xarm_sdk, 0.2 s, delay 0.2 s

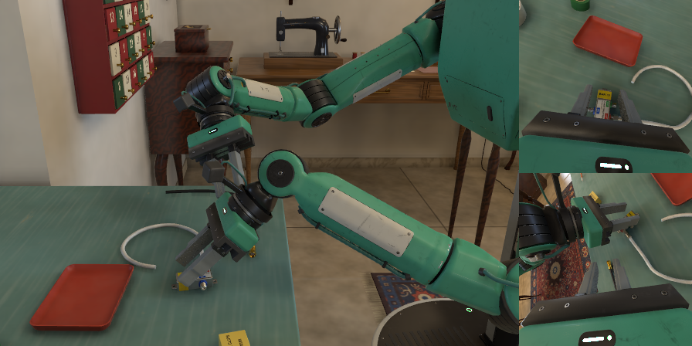R 684 176 107, -11 73 -67, 87 -25 -42, 26. L 761 297 34, 73 7 -68, 9 -100 0, 46. Camera 731 940 453, -12 -92 -38, -99 13 0
right.set_servo_cartesian([684.4, 175.6, 107.1, -148.1, -37.4, 53.1])
right.set_gripper_position(202)
left.set_servo_cartesian([761.5, 296.7, 34.5, -180.0, -47.3, 5.1])
left.set_gripper_position(352)

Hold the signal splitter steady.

right.set_servo_cartesian([684.5, 175.6, 107.2, -148.1, -37.4, 53.1])
left.set_servo_cartesian([770.9, 298.0, 19.8, -180.1, -47.4, 5.4])
